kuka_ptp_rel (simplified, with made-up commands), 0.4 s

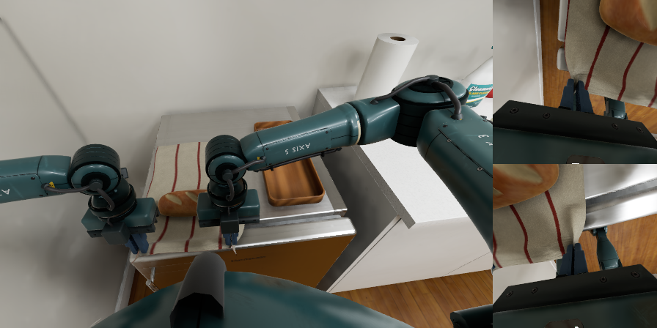R joints 85 19 -102 110 -90 77 -87, 325 -13 902, -15 2 -99, -6 -100 -1, 2. L joints 85 49 -103 121 -94 80 -111, 336 178 901, -14 1 -99, -6 -100 0, 7. Torso joints 425. Base. Head -9 46. Camera 109 -12 1354, 68 -11 -72, -15 -99 0

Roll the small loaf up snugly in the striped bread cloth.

R: PTP_REL {A1 1.36, A2 -2.05, A3 5.75, A4 -19.47, A5 13.45, A6 9.43, A7 -17.68}
R: GRIP(0.0)
L: PTP_REL {A1 3.15, A2 -8.42, A3 4.47, A4 -20.94, A5 13.72, A6 10.48, A7 -12.83}
L: GRIP(4.1)
